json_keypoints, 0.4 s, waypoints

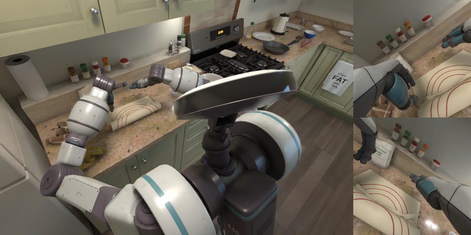R 803 -145 1029, 1 0 -100, 100 5 0, 35, tips 73 128 92, 38 177 119, 6 190 125. L 810 87 1050, -5 0 -100, -100 -2 5, 28, tips 21 -34 154, 30 -82 155, 6 -82 154. Base. Camera -66 287 1796, 55 -45 -71, -60 -80 4
{"right": {"points": [802.0, -144.2, 1148.8, 775.0, -146.0, 1028.6, 830.3, -143.3, 1028.9], "thumb": [73.2, 127.8, 91.8], "index": [37.7, 177.3, 119.1], "middle": [6.0, 189.9, 125.4]}, "left": {"points": [816.1, 87.9, 1169.7, 785.9, 86.9, 1051.1, 834.0, 87.7, 1048.7], "thumb": [21.3, -33.7, 153.5], "index": [29.6, -82.4, 154.7], "middle": [6.1, -82.0, 154.4]}, "base": [0.0, 0.0, 0.000]}

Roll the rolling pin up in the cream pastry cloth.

{"right": {"points": [747.8, -120.3, 1116.5, 736.6, -121.9, 993.9, 790.6, -119.2, 1001.1], "thumb": [71.7, 128.4, 91.8], "index": [37.8, 177.3, 119.1], "middle": [5.9, 190.0, 125.3]}, "left": {"points": [807.7, 121.2, 1179.0, 779.9, 121.9, 1059.8, 828.2, 119.6, 1058.3], "thumb": [21.1, -33.0, 153.5], "index": [29.8, -82.5, 154.9], "middle": [6.1, -82.1, 154.4]}, "base": [0.0, -0.1, 0.000]}
